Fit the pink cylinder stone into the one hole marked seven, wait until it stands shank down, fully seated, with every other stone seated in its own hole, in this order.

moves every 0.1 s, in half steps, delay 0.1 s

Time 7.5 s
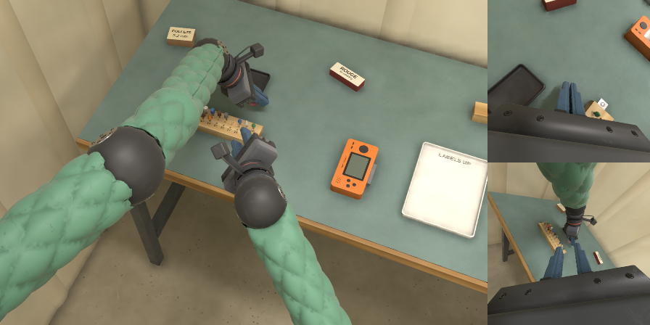C557 R490746419484540590557430542022e549782270 L502790479558581508522494403002e447685363

L474456504474464490500e478492517
L470474503470458486500e482510517
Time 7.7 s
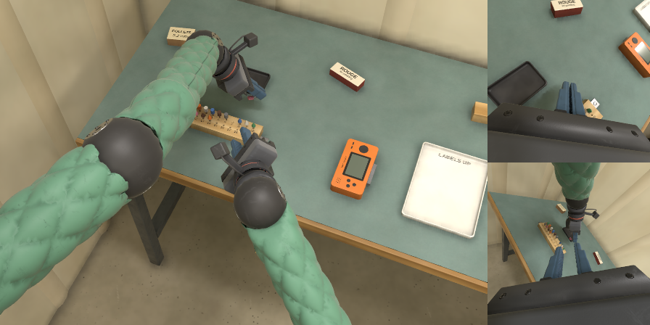C557 R490746419484540590557430542022e549781270 L499786479560580509535484408002e446680364

L466484505465454485500
R496498503 L468484505468454487500
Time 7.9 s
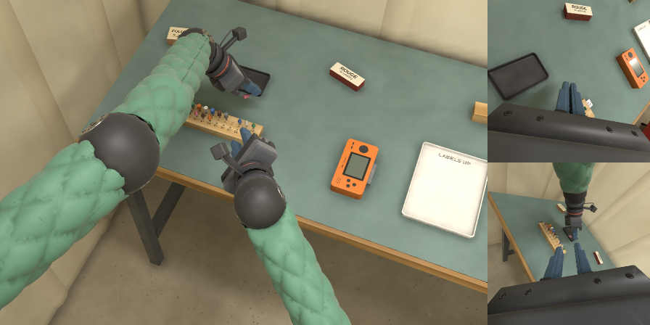C557 R490747419484541590557430542022e549782270 L496785480563577509549471418002e446679364

R495498507 L466482505468454487500
R491504518 L468484501468454487500
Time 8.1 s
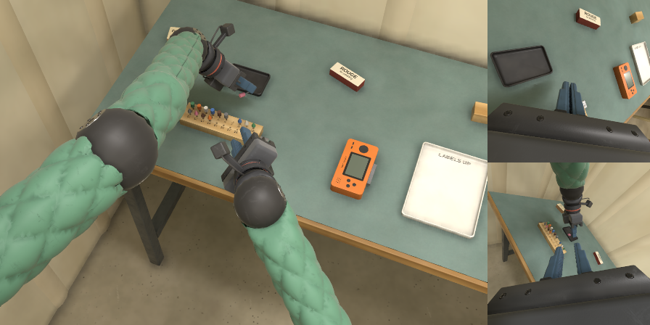C557 R490747420484540590557430542022e548782271 L493783481564576511560459431002e445676364

R485516545 L466482505468454487500
R477528572 L465484507468454487500
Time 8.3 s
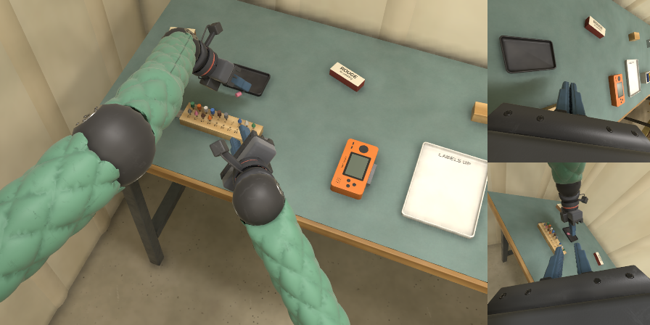C557 R488748424484540590557430542022e546782274 L491782481566574513567451444002e445674365

R471538589 L465488507468454487500
R468542598 L466486505468454487500
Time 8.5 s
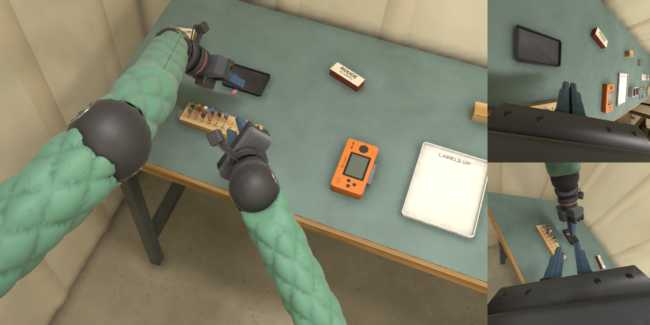C557 R486753434484541590557430542022e541782280 L487781482567573515572442462002e444672365

R469540602 L466482505468454487500
R469542600 L466482505466452487500
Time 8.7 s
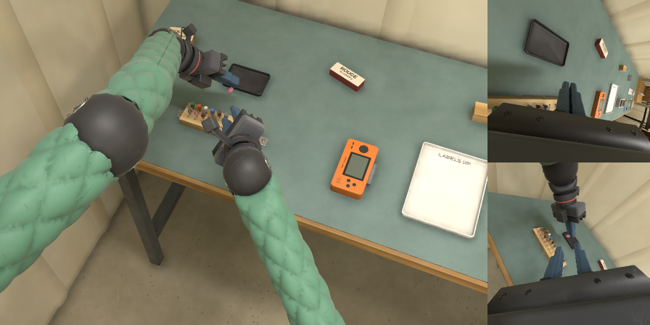C557 R482759448483541590557430542022e536781287 L483779483567571519574434487002e443669365

R469540600 L466484503466454487500
R470540596 L468484503468454487500
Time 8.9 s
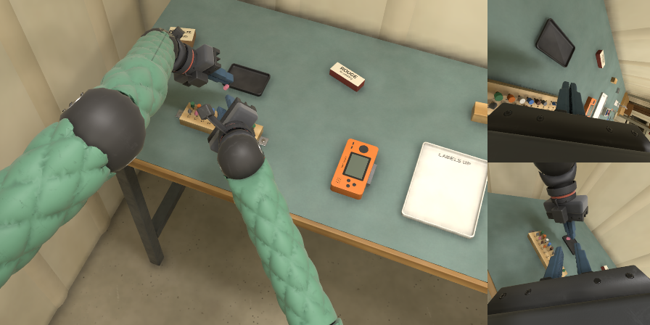C557 R479763459483541590557430542022e530780294 L480778484567571522571430509002e442667365

R475534585 L466486505470456486500e477498520
R478528568 L468488505472460488500
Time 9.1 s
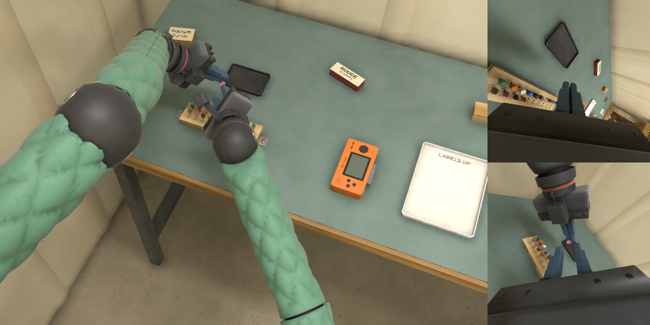C557 R477767467483541590557430542022e525778300 L477777485567570525564429528002e441664366

R486514541 L476486504478470491500
R493506517 L484492500487480496500
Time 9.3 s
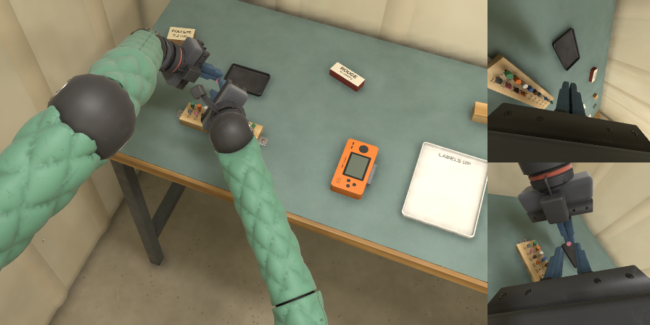C557 R476769471484541590557430542022e522776304 L474776485566570526559429539002e440662366

L494494499494490499500
R500496498
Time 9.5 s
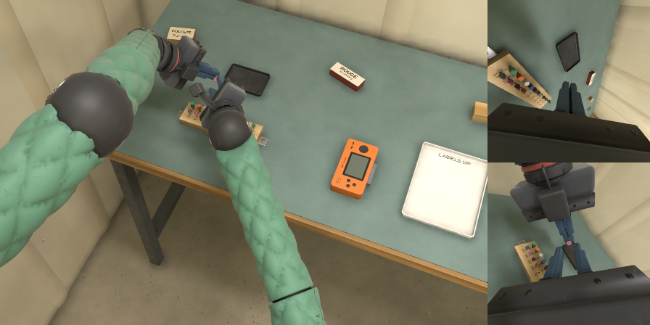C557 R475769472484541590557430542022e521776305 L474776485566570527558430542002e440661366

L499496496
R498498498
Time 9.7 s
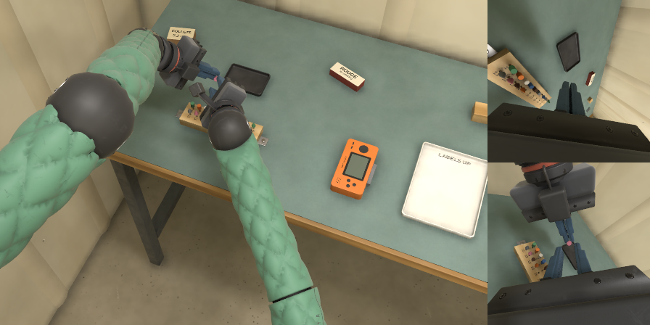C557 R476769472484540590557430542022e521776304 L474776485566570527558430542002e440661366

hold
L498498498500500498500
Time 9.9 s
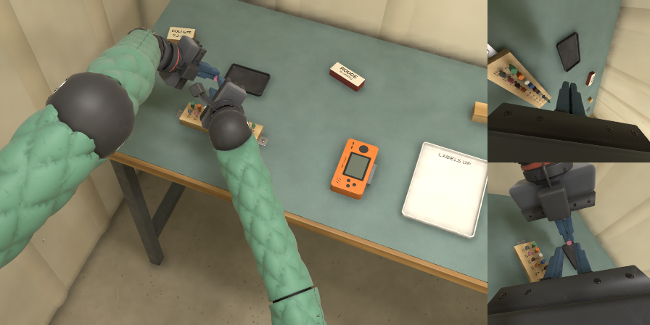C557 R476769472484540590557430542022e521776304 L474776485566570527558430542002e440661366

R498496498
hold
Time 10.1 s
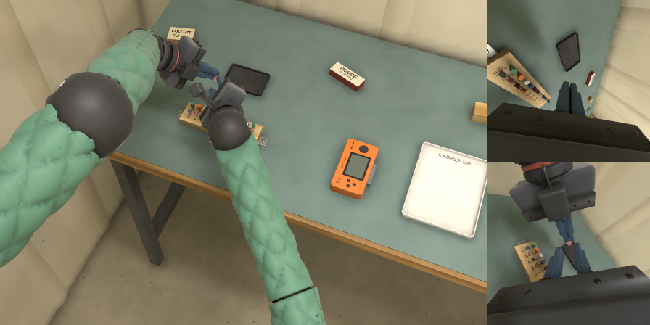C557 R476769472484540590557430542022e521776304 L474776485566570527557430542002e440661366

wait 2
L497494496
R499496496 L497492494
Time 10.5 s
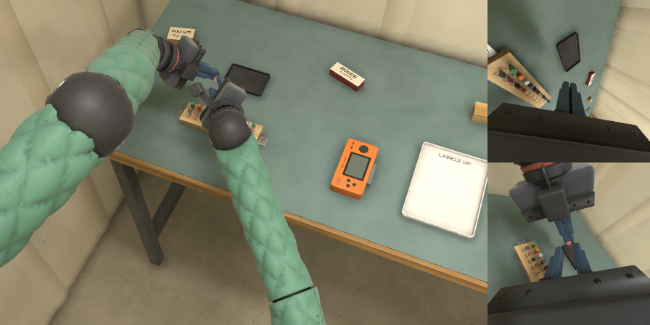C557 R476769472484540590557430542022e521776304 L474776485566570527557430542002e440661366

hold
hold
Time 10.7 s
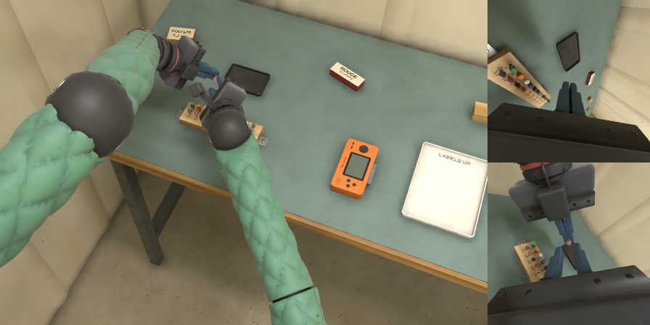C557 R476769471484540590557430542022e521776304 L474776485566570527557430542002e440660366

hold
R498498500498502498500
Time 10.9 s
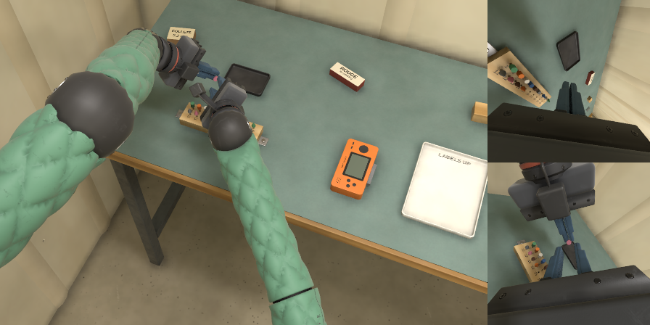C557 R476769471484540590557430542022e521776304 L474776485566570527557430542002e440660366

R496498503495506497500
R494500511493508493500
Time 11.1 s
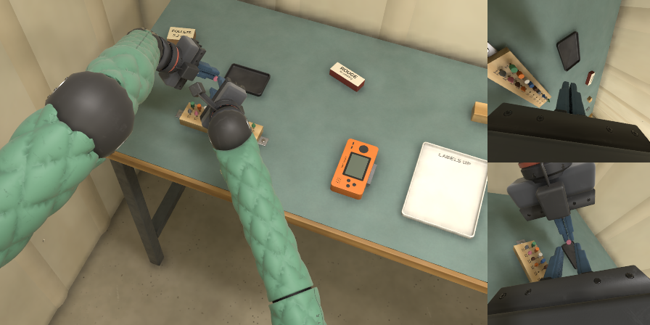C557 R476769472487543589557430542022e520776305 L474776485566570527557430542002e440661366

R493504519493510493500
R494508527495508495500
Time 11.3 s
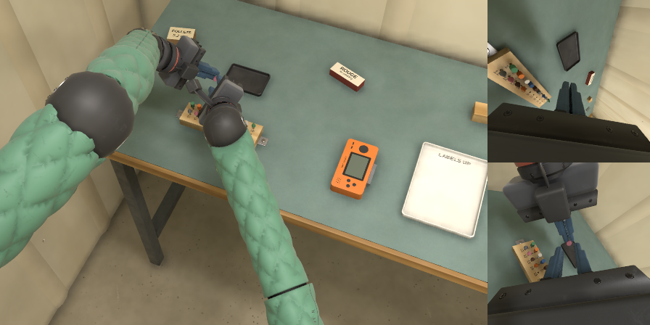C557 R475770474490545589557429542022e518775308 L474776485566570527557430542002e440660366

R492512528 L498496498
R497510521
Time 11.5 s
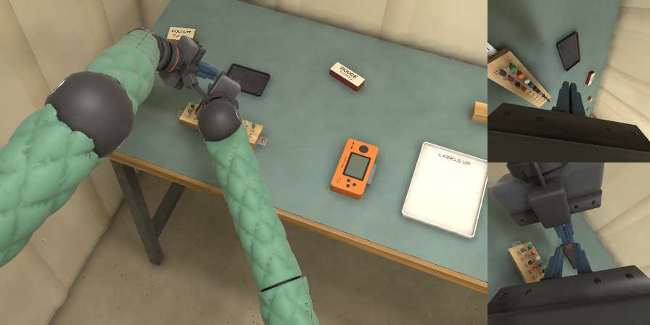C557 R475771477492546589557429542022e515774310 L474776485566570527557430542002e440660366

R498504510498500500500
R499498504
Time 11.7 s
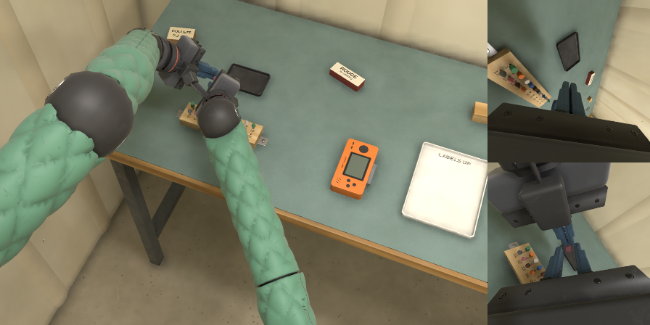C557 R475773479492546588557430542022e514773311 L474776485566570527557430542002e440660366

L499496496
hold
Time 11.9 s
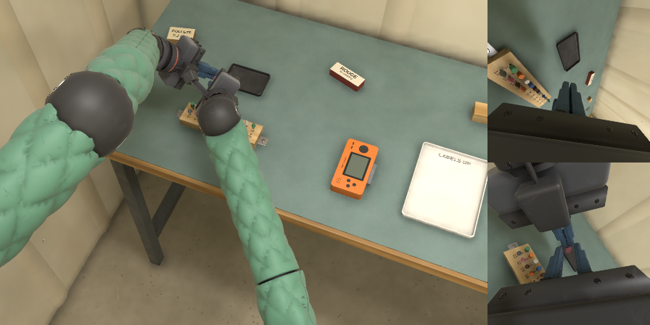C557 R475773479492547588557430542022e514773312 L474776485566570527557430542002e440660366

R498496498502500500494
hold
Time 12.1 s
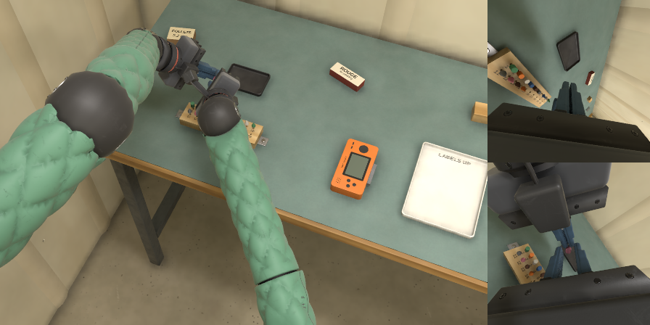C557 R475772479492546588557429542019e514773312 L474776485566570527557430542002e440660366

R498498498500500500494
R499496496500500500494 L498496498
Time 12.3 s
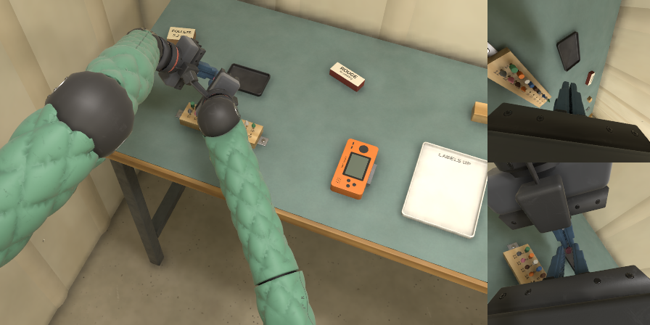C557 R474773479492546588557430542010e514773312 L474776485566570527557430542002e440660366

R499496496500500500496
R500496498500500500497
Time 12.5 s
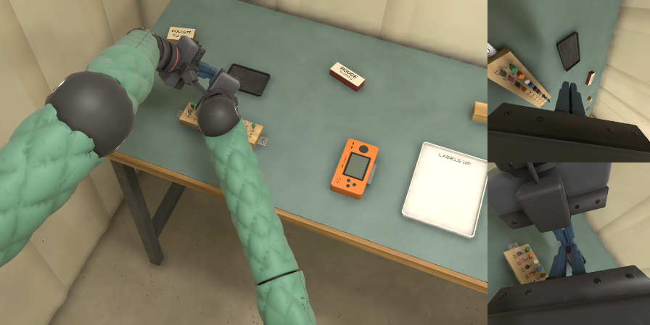C557 R475773479492546588557429542009e514773311 L474776485566570527557430542002e440660366

hold
R498498498500500498497
hold
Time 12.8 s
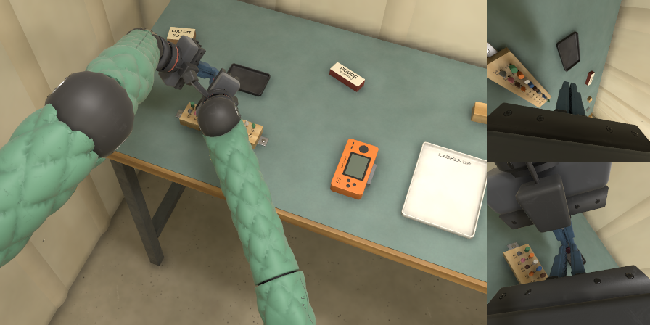C557 R475772479492546588557430542009e514773312 L474776485566570527557430542002e440661366

hold
hold
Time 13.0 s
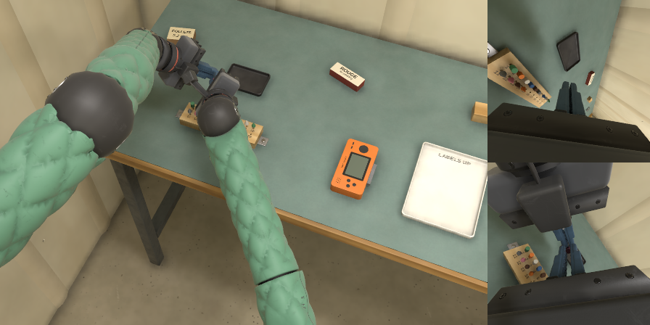C557 R474773479492546588557429542009e514773312 L474776485566570527557430542002e440661366

hold
L499496496500500500528
R500496498
hold
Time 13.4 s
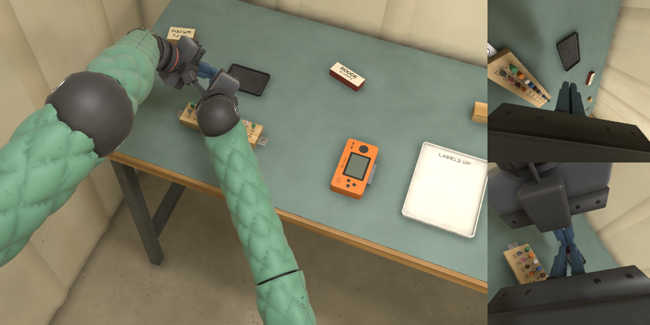C557 R475773479492546588557429542009e514773312 L474776485566570527557430542017e440660366

L498496498
hold
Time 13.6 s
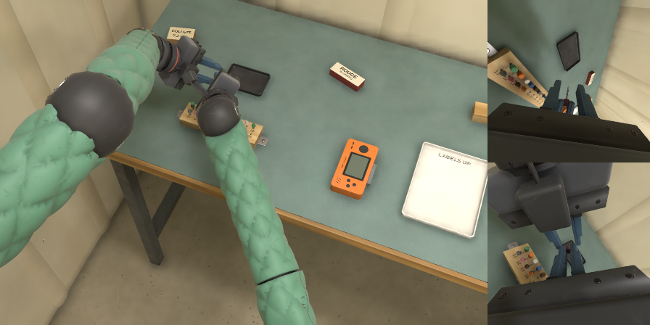C557 R475773479492546588557429542009e514773312 L474776485566570527557430542030e440660366

hold
L495494497
L491488493
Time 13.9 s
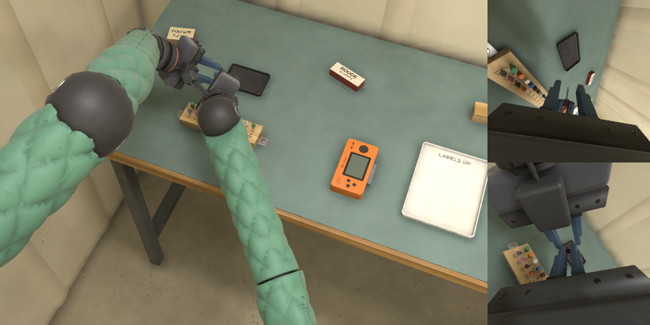C557 R475773479492546588557429542009e514773312 L473776485566570527557430542030e440660366

L480474489
L463458483
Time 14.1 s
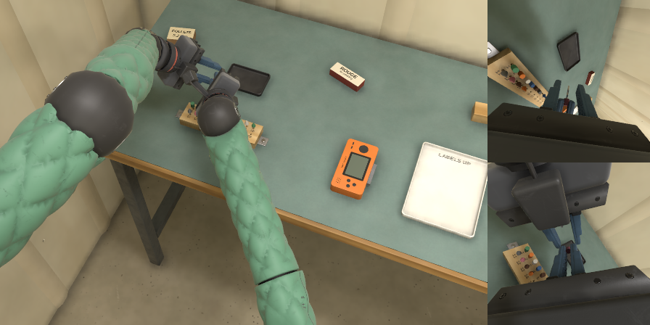C557 R475773479492546588557429542009e514773312 L472774484566570527557430542030e440658365

R497496496498500500500 L448442478
R499498496496500501500 L439434473e484462500
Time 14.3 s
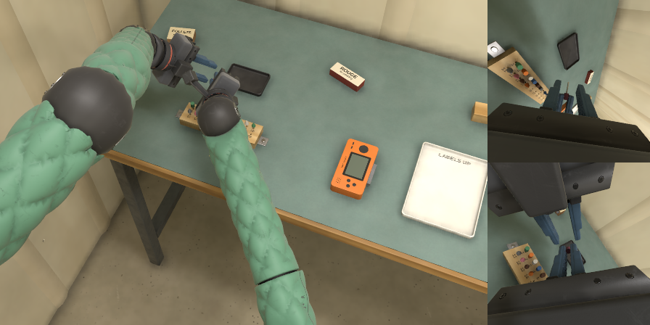C557 R475773479492546588557429542009e514772312 L468770483566570527557430542030e440653364

R503502493488500502500 L441434475
R506508489478500501500 L450446477
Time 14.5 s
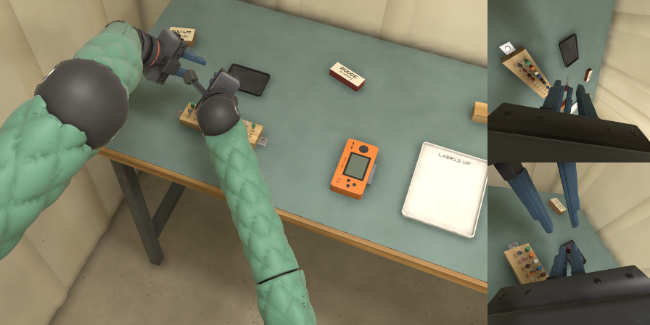C557 R475773479492550586557431545009e515772312 L460761479566570527557429542030e439646362

R508510485468498503500 L465462483
R509512482462496504500 L481478493
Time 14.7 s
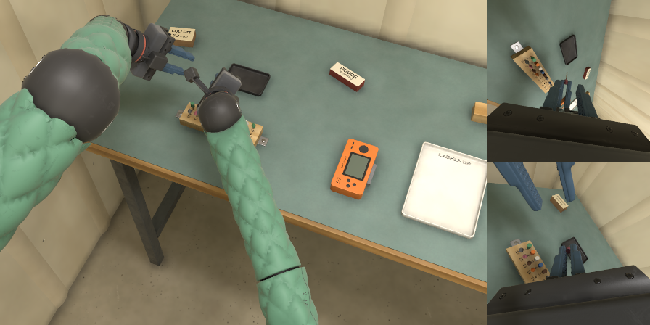C557 R476775477491559580557437552009e516769314 L456757477566570527557429542030e439642360

R511510482460496504500 L491490497
R511512480460498504500
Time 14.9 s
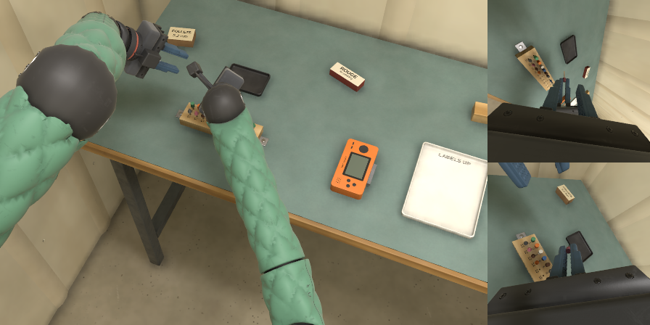C557 R477776476489567573558444560009e518764317 L456756477566570527557430542030e439642360

R511510478460498504500e482456541
R511506478460498502500e476456542
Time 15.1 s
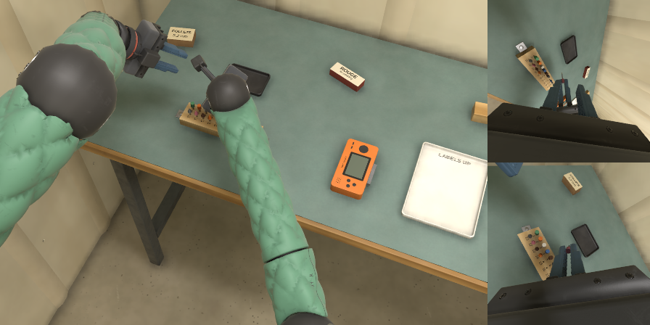C557 R479778474487579560558457569009e517760321 L455756478566570527557430542030e439642360

R511508476460496502500
R511506478460496504500
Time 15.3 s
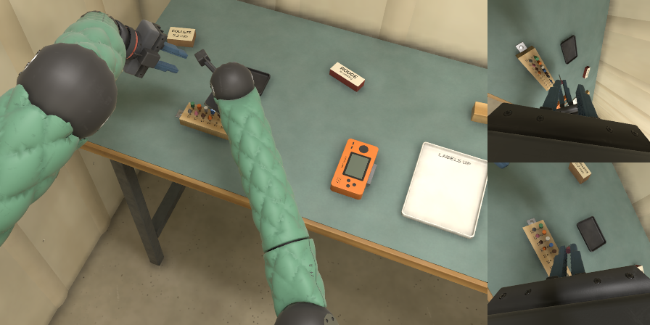C557 R480779472486587548557468575009e516756324 L455756477566570527557430542030e439642360

R511508478460498504500
R511506478460498502500
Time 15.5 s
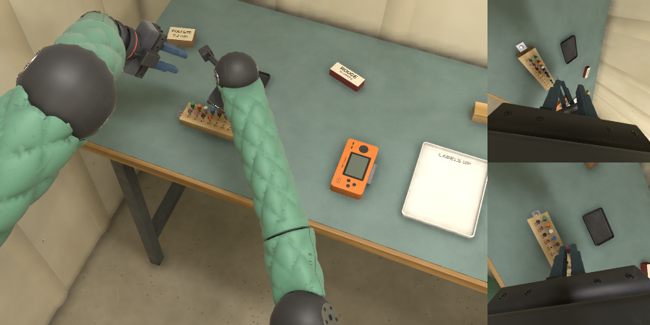C557 R481780470484591538557477579009e514751328 L455756477566570527557430542030e439642360

R511510478464498501500
R507514483472498502500
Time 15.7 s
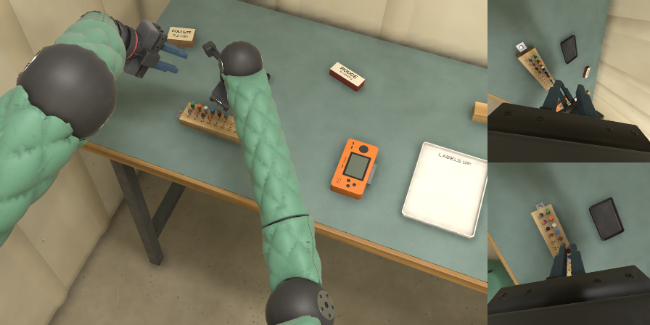C557 R482781468483596524557489582009e512747331 L455756477566570527557430542030e439642360

R506520487482500501500
R503526491490500502500
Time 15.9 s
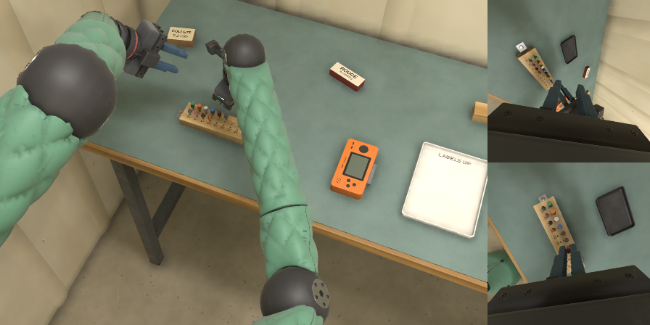C557 R483784466482597514556498583009e511745333 L455756478566570527557430542030e439642360

R499526496
R500520498
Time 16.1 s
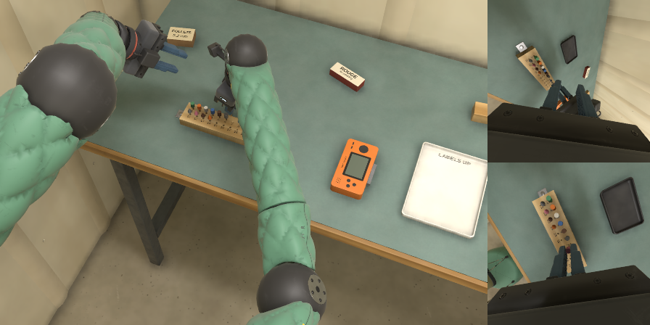C557 R483787466481597513556500583009e510745333 L455756477566570527557430542030e439641360

R499510496
R499502496
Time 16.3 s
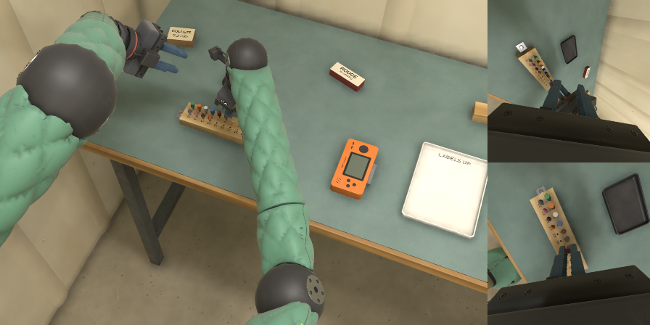C557 R483789466481597513556500583009e510746333 L455756477566570527557430542030e439641360

hold
hold
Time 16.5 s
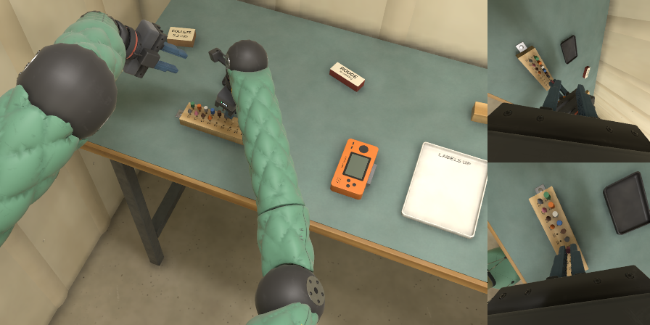C557 R483789466482597513556500583009e510746333 L455756477566570527557430542030e439641360

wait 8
R502496498500500498500
R506498499497500496500
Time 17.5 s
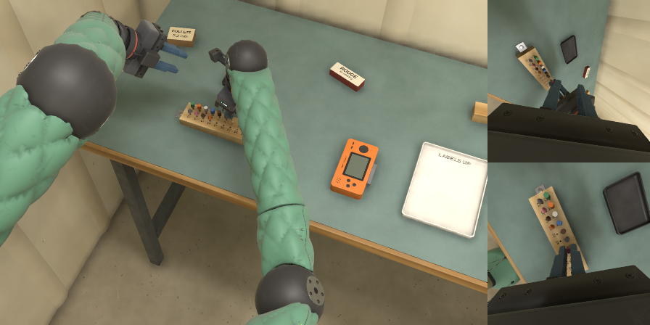C557 R483789466482598513556500583009e510745333 L455756477566570527557430542030e439642360

R504500501
R502502500
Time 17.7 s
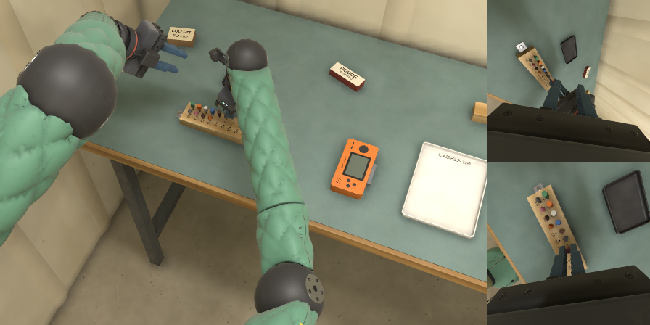C557 R484790466483598512556500583009e509744334 L455756477566570527557430542030e439642360

R502502498
R502500498
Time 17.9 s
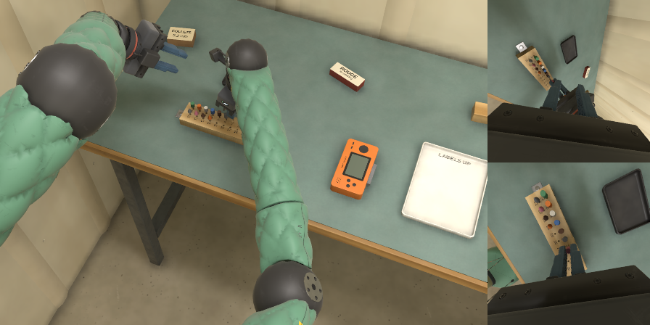C557 R484790467483598512556500583009e509744334 L455756478566570527557430542030e439642360

R500500498
hold
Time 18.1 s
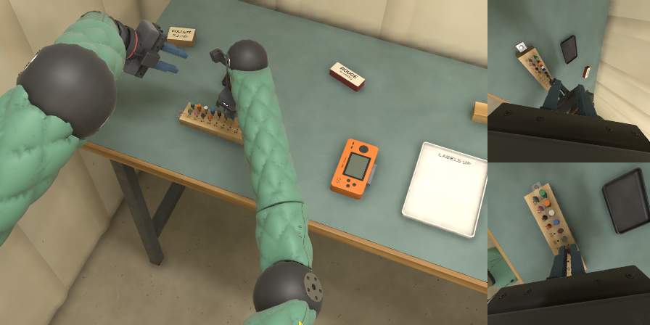C557 R484791467483598512556500583009e509744334 L455756477566570527557430542030e439642360

R499500496
R499500496
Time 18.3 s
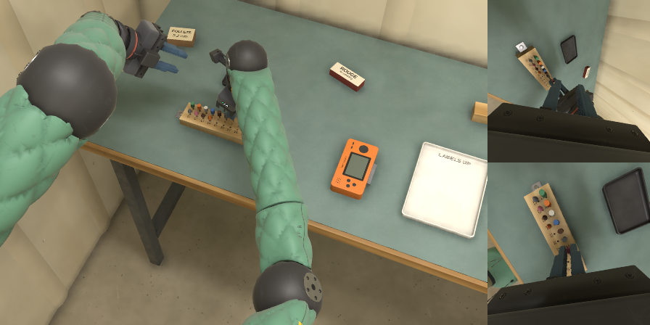C557 R484791467483598512556500583009e509745334 L455756477566570527557430542030e439641360

R499502496
R500504498
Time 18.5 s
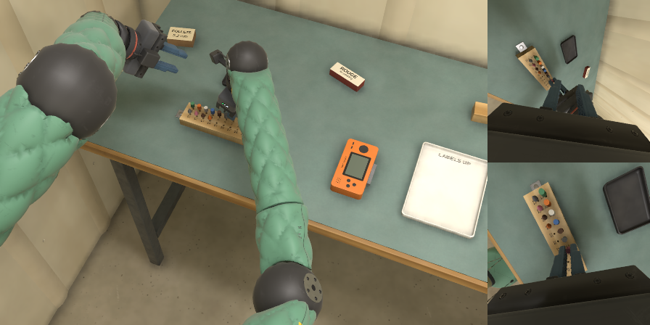C557 R484792466483598512556500583009e509745333 L455756477566570527557430542030e439642360

R500506498
R500510498
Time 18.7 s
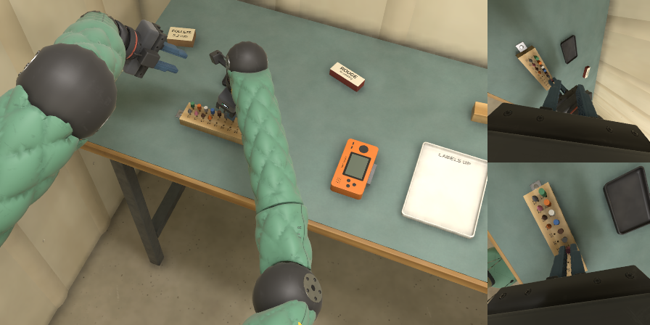C557 R484792466483598512556500583009e508745334 L455756477566570527557430542030e439642360

R500514498
R500510498
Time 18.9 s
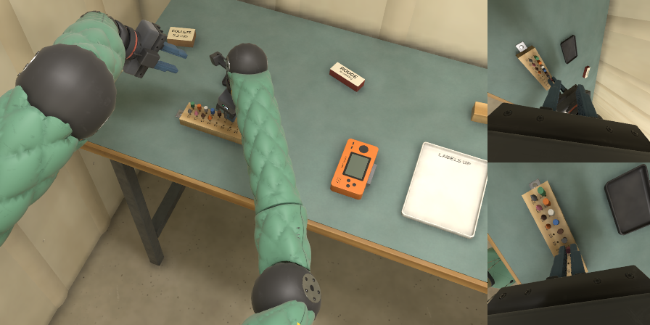C557 R484794467483598511556500583009e508745334 L455756477566570527557430542030e439642360

hold
R502502498
